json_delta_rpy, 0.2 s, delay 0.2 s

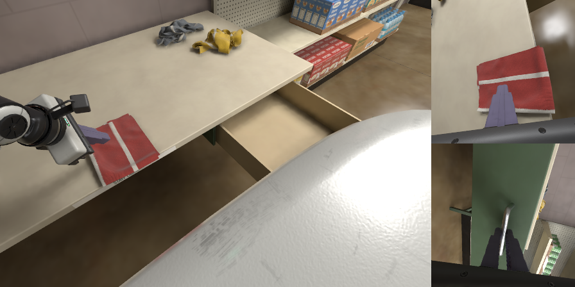R 153 -594 739, 94 -18 -30, 30 0 95, 12. L 576 -28 905, 41 -37 -83, -90 -1 -44, 0. Base. Head -38 52. Camera 129 -47 1318, 49 -38 -79, -61 -79 0

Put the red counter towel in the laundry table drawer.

{"right": {"grip": 0.34}, "left": {"position": {"x": 0.1, "y": -1.1, "z": -0.1}}}
